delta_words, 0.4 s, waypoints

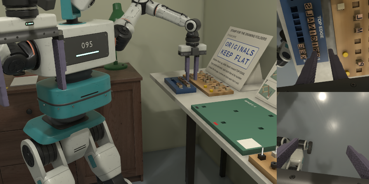R -240 212 633, 0 100 0, -70 0 -71, 128. L 251 433 1436, -1 100 0, 98 1 20, 30. Base. Camera 500, -1 33 94, 100 3 0

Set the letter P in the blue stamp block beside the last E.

R right 0 L right 105 down 4 near 27 ccw 1 B500500500
